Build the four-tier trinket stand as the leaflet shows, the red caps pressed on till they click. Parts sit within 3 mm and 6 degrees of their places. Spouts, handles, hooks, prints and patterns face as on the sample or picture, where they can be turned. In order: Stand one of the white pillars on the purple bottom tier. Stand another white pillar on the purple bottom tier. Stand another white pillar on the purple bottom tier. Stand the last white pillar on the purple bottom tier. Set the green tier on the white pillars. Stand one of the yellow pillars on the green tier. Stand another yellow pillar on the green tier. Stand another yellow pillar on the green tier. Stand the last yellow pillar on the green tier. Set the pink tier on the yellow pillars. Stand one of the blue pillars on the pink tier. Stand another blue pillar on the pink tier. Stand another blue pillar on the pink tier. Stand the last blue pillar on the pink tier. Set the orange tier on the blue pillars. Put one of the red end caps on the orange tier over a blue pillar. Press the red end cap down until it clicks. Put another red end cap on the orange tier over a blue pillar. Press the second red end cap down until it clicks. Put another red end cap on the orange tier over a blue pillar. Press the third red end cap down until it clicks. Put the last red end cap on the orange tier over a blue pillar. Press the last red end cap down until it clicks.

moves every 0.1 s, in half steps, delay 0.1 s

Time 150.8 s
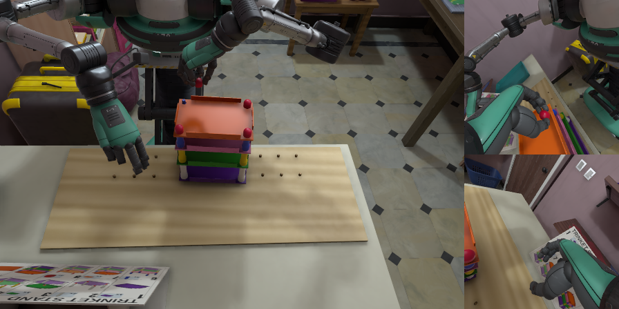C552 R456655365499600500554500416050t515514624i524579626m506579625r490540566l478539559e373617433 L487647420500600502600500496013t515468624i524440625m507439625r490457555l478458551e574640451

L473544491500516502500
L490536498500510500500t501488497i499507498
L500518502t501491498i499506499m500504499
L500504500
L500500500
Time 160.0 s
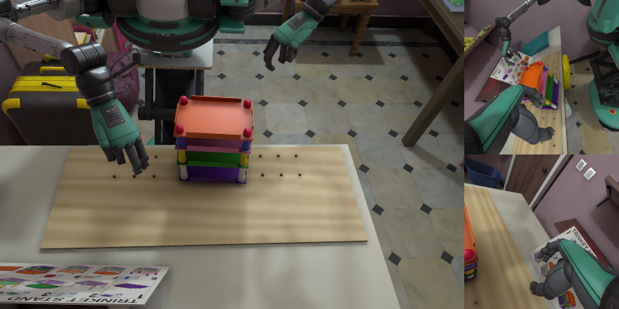C552 R456655365499600500554500416050t515514624i524579626m506579625r490540566l478539559e373617433 L543647441500600501586500550050t515486625i524421626m506420625r490460566l478461560e582622528

hold
hold
hold
hold
hold
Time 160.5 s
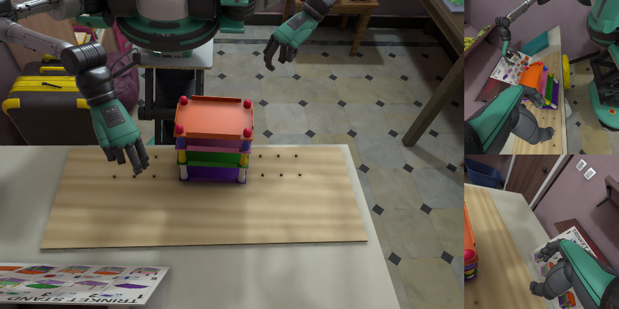C552 R456655365499600500554500416050t515514624i524579626m506579625r490540566l478539559e373617433 L543647441500600501586500550050t515486625i524421626m506420625r490460566l478461560e582622528

hold
hold
hold
hold
hold
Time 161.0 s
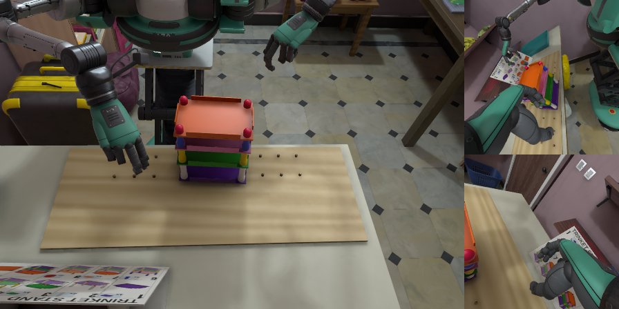C552 R456655365499600500554500416050t515514624i524579626m506579625r490540566l478539559e373617433 L543647441500600501586500550050t515486625i524421626m506420625r490460566l478461560e582622528

done
